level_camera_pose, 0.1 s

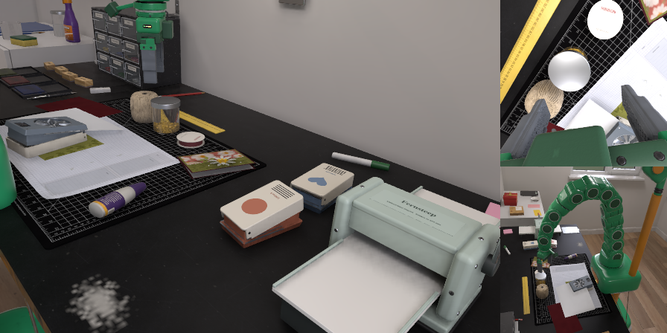R -211 221 930, 0 100 1, 5 1 -100, 94. Camera 375, 2 44 90, 100 -5 0
R447555483500600501505501400094

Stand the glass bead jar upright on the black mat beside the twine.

R445553481500600501505501400094
